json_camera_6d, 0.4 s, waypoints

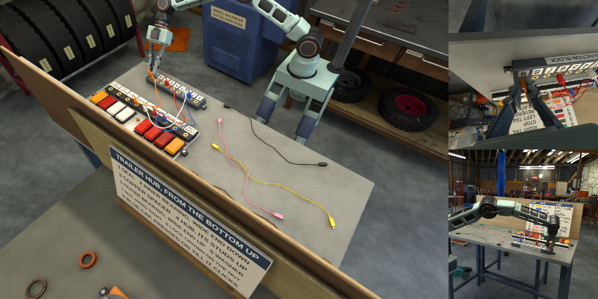R -333 -371 1217, -26 94 21, 93 30 -19, 11. Base. Camera 836, 3 -59 -81
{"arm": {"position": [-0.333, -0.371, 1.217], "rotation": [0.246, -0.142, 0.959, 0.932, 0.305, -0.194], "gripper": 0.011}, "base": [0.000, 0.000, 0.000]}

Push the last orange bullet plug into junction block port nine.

{"arm": {"position": [-0.333, -0.371, 1.217], "rotation": [0.245, -0.141, 0.959, 0.932, 0.305, -0.194], "gripper": 0.022}, "base": [0.000, 0.000, 0.000]}
